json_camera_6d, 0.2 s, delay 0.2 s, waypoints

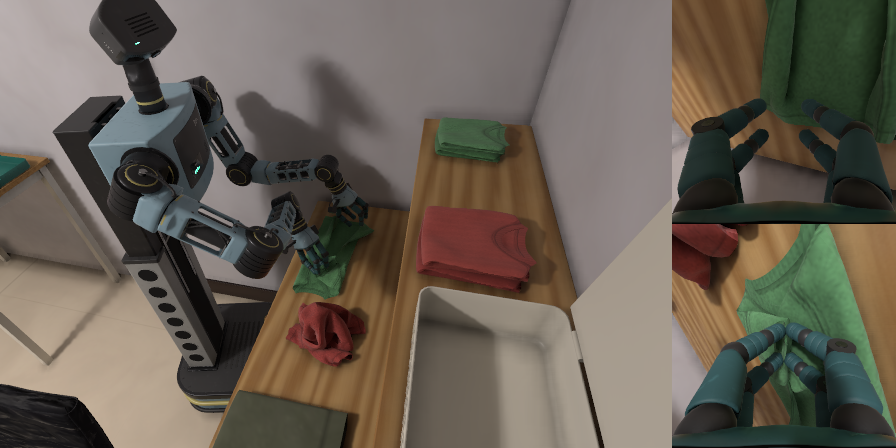R -50 134 1176, 45 86 23, -56 7 83, 0, tips 17 -5 132, 19 9 132, -19 7 132, -19 -8 133. L 73 -17 1308, 46 73 51, -77 5 63, 34, tips 19 25 131, 19 -25 131, -19 -25 131, -19 25 131. Base. Camera 921, -5 -74 -67
{"right": {"position": [-0.050, 0.134, 1.176], "rotation": [-0.696, 0.504, -0.512, -0.557, 0.072, 0.827], "gripper": 0.000, "thumb": [0.017, -0.005, 0.132], "index": [0.019, 0.009, 0.132], "middle": [-0.019, 0.007, 0.132], "ring": [-0.019, -0.008, 0.133]}, "left": {"position": [0.073, -0.017, 1.308], "rotation": [-0.434, 0.686, -0.584, -0.774, 0.047, 0.631], "gripper": 0.034, "thumb": [0.019, 0.025, 0.131], "index": [0.019, -0.025, 0.131], "middle": [-0.019, -0.025, 0.131], "ring": [-0.019, 0.025, 0.131]}, "base": [0.000, 0.000, 0.000]}

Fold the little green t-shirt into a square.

{"right": {"position": [-0.050, 0.134, 1.176], "rotation": [-0.690, 0.507, -0.516, -0.564, 0.070, 0.823], "gripper": 0.000, "thumb": [0.018, 0.023, 0.112], "index": [0.019, -0.031, 0.102], "middle": [-0.019, -0.032, 0.101], "ring": [-0.019, 0.034, 0.101]}, "left": {"position": [0.082, -0.012, 1.303], "rotation": [-0.582, 0.620, -0.527, -0.767, -0.202, 0.609], "gripper": 0.034, "thumb": [0.019, 0.025, 0.132], "index": [0.019, -0.025, 0.132], "middle": [-0.019, -0.026, 0.131], "ring": [-0.019, 0.025, 0.131]}, "base": [0.000, 0.000, 0.000]}
